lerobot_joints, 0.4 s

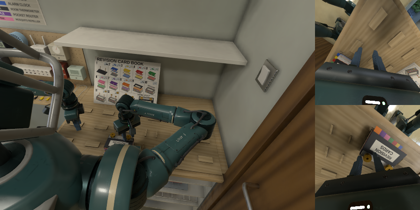R joints 85 44 -91 122 -95 88 -144, 366 -141 81, 0 0 -100, -67 74 0, 31. L joints 91 36 -90 118 -89 90 -162, 372 99 121, 0 0 -100, 90 43 0, 32. Torso joints 345. Base. Camera -96 -286 700, 76 3 -65, 9 -99 6
{"right_j1.pos": 85.4, "right_j2.pos": 44.3, "right_j3.pos": -91.3, "right_j4.pos": 122.3, "right_j5.pos": -95.2, "right_j6.pos": 87.8, "right_j7.pos": -144.0, "right_grip.pos": 28, "left_j1.pos": 91.2, "left_j2.pos": 35.9, "left_j3.pos": -89.6, "left_j4.pos": 118.4, "left_j5.pos": -88.6, "left_j6.pos": 90.3, "left_j7.pos": -162.0, "left_grip.pos": 29, "t1.pos": 345.4, "forward.pos": 0.0, "left.pos": 0.0, "turn_left.pos": 0.0}

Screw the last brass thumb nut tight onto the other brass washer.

{"right_j1.pos": 85.3, "right_j2.pos": 44.3, "right_j3.pos": -91.2, "right_j4.pos": 122.3, "right_j5.pos": -95.3, "right_j6.pos": 87.9, "right_j7.pos": -142.0, "right_grip.pos": 18, "left_j1.pos": 91.2, "left_j2.pos": 35.9, "left_j3.pos": -89.6, "left_j4.pos": 118.4, "left_j5.pos": -88.6, "left_j6.pos": 90.2, "left_j7.pos": -162.0, "left_grip.pos": 29, "t1.pos": 345.4, "forward.pos": -0.2, "left.pos": -0.2, "turn_left.pos": 0.0}
